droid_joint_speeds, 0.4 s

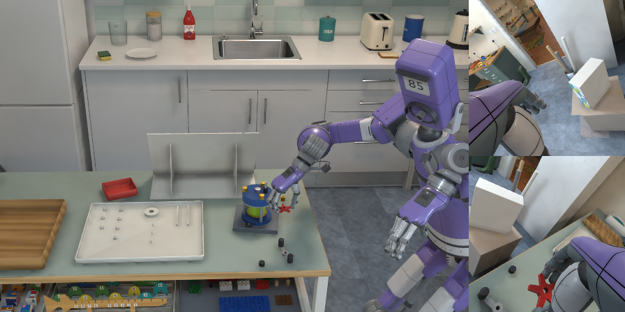R joints 77 51 -53 129 44 -88 55, 471 -143 170, 0 0 -100, 99 15 0, 42, tips 15 17 124, 23 73 125, 6 75 125, -11 43 56. L joints 48 86 24 127 83 -108 49, 362 385 397, 0 0 -100, -94 -34 0, 96, tips 15 12 123, 21 -106 124, 4 -106 125, -13 -107 122. Torso joints 436. Base. Camera 1018 1305 1169, -22 -86 -47, -97 24 2

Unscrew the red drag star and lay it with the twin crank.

[-0.28, -0.33, -0.38, -0.21, -0.75, -0.10, 0.58, 0.71, 0.000, 0.000, 0.000, 0.000, 0.000, 0.000, 0.000, 0.000, 0.000, 0.000, 0.000, 0.000, 0.00, 0.01, 0.00, 0.00, 0.01, 0.00, 0.00, 0.00, 0.000, 0.000, 0.000, 0.000, 0.000, 0.000, 0.000, 0.000, 0.000, 0.000, 0.000, 0.000, -0.002, 0.000, 0.000, 0.000]
